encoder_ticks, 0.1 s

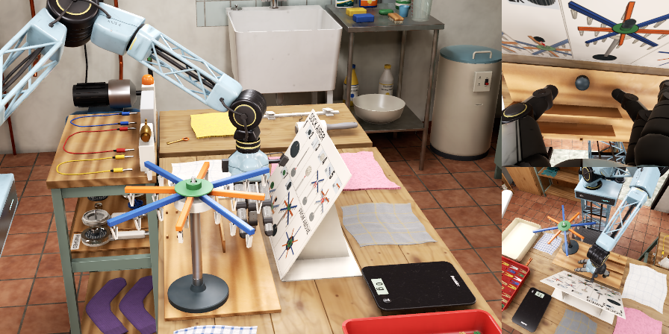R joints -57 60 -57 95 57 59 70, 726 246 866, 0 -1 -100, 0 -100 1, 100, tips 0 -63 176, 30 125 157, 0 60 178, -30 124 157. Torso joints 493. Camera 499 -1281 1714, 14 90 -42, 99 -15 0
1401,2729,1404,3132,2697,2715,2848,100,0,-63,176,30,125,157,0,60,178,-30,124,157,493

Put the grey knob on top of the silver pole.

1402,2732,1407,3128,2698,2713,2848,98,0,-61,176,30,125,157,0,58,178,-30,124,157,493
